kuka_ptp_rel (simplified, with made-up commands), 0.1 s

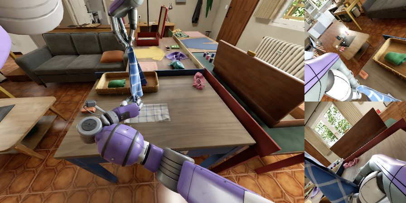R joints 64 -16 -62 78 -61 -115 159, 544 49 932, 96 -12 -24, -13 -99 0, 8, tips 15 36 124, 21 58 125, 4 59 125, -13 54 121. L joints 152 -9 -117 38 101 -114 102, 591 43 1156, -11 0 -99, -31 -95 4, 0, tips 13 -41 125, 20 -50 126, 4 -48 125, -13 -47 122. Torso joints 383. Base. Head -5 45. Camera 182 -7 1264, 70 -6 -71, -9 -100 0

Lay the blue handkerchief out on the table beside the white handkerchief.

R: PTP_REL {A1 -0.16, A2 0.06, A3 -0.24, A4 0.80, A5 -0.31, A6 -0.51, A7 -0.54}
L: PTP_REL {A1 0.03, A2 0.03, A3 0.01, A4 0.08, A5 0.01, A6 0.00, A7 0.05}
